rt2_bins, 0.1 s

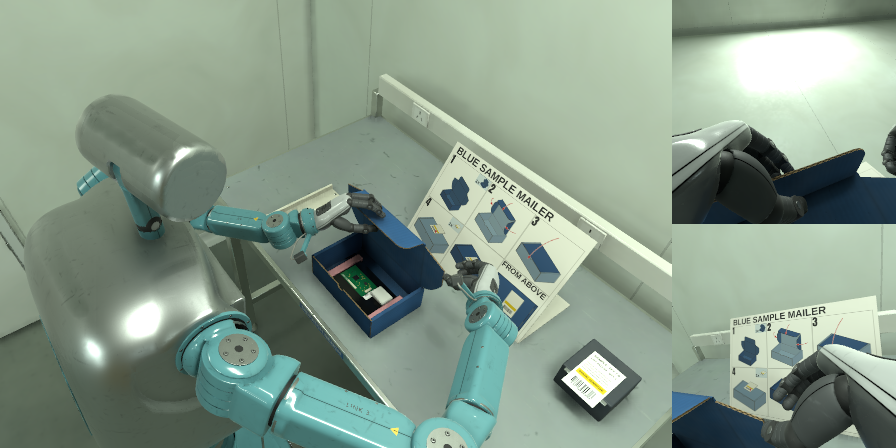R 581 -208 215, 1 82 -58, 100 -1 0, 24, tips 15 27 124, 21 66 125, 4 66 125. L 529 -6 240, 73 -59 -35, -43 1 -90, 21, tips 15 -27 125, 21 -67 125, 4 -61 124. Base. Camera -35 -616 1093, 41 56 -72, 80 -59 0

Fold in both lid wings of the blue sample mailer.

0 128 128 128 128 128 128 192 128 128 128 128 128 128 128 128 128 122 137 133 125 137 126 201 128 128 128 128 128 128 128 127 129 128 128 128
